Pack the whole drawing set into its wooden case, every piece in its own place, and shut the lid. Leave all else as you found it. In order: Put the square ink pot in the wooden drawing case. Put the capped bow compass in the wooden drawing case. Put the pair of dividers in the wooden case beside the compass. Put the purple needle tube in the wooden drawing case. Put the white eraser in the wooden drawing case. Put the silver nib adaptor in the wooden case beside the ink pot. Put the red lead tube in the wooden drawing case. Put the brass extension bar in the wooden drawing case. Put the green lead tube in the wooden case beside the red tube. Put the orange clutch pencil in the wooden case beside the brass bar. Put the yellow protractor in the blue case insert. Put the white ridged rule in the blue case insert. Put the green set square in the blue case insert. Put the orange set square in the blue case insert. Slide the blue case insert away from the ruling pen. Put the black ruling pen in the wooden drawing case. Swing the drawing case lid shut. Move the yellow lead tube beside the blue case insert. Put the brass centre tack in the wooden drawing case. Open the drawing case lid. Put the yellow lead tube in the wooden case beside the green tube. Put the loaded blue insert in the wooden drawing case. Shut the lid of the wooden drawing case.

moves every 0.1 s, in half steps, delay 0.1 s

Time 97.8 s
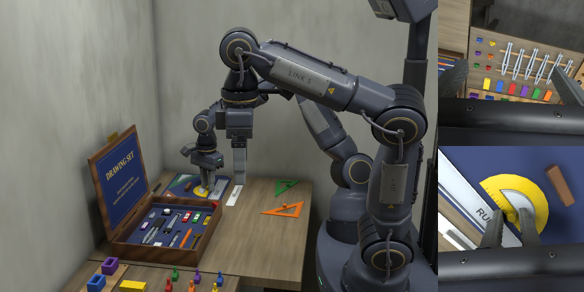C519 R488669634500600500427500569017e553571615 L509588472500600500492500400110e581561468

R504478501500498500500
R517464498500488500500
R539456492500474500500
R562458489500460500505
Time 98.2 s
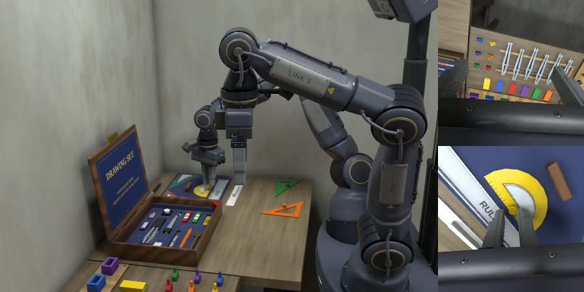C519 R491663633500600500421500562017e559568616 L509588472500600500492500400110e581561468

R577464486500446500500
R579470487498446500500
R571476487498456500500
R556484490500470500500
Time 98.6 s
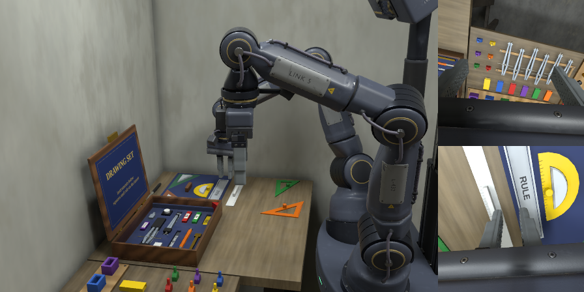C519 R505657631500600500406500534022e572563619 L509588472500600500492500400110e581561468

R537494492500482500500
R519500496
R508502500
hold
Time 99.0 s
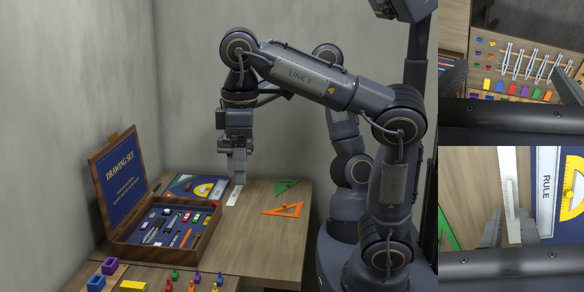C519 R511656630500600500403500523022e580562621 L509588472500600500492500400110e580561468

R502500500500500500500
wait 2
R500520498
R500540498
R500556498
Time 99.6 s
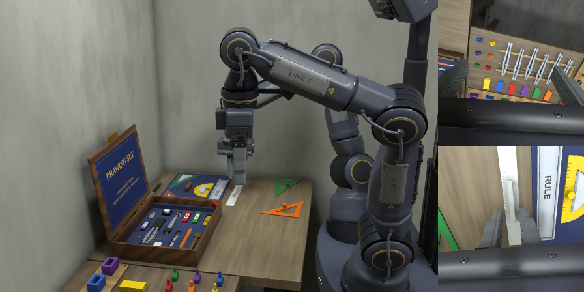C519 R511661630500600500403500523022e578562620 L509588472500600500492500400110e581561468

R500554500
R502542498
R502526500500500500500
R502510500
